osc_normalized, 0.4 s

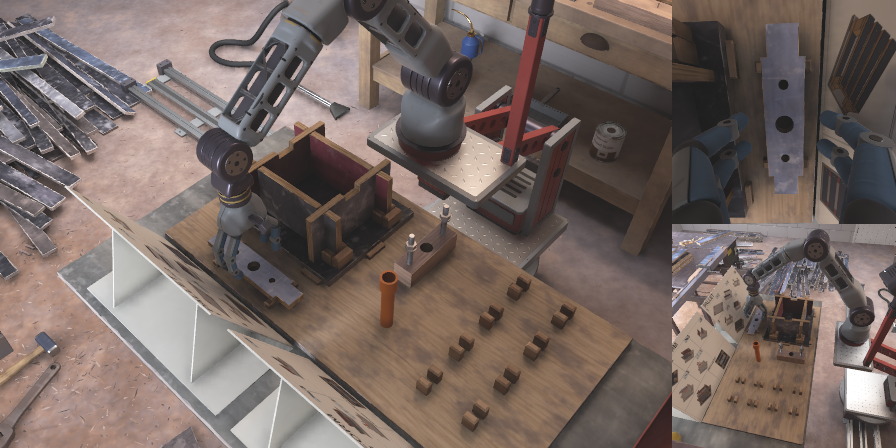R 884 22 959, -1 10 -99, 100 1 -1, 79, tips 18 -47 146, 18 48 147, -18 48 147, -18 -48 146. Camera 1382 783 1984, -48 -49 -73, -70 71 -2

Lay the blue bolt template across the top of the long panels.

[0.003, 0.001, -0.190, 0.000, 0.000, 0.000, -0.01, 0.000, 0.029, 0.000, 0.000, -0.035, 0.000, 0.000, -0.035, 0.000, 0.000, 0.037, 0.000]
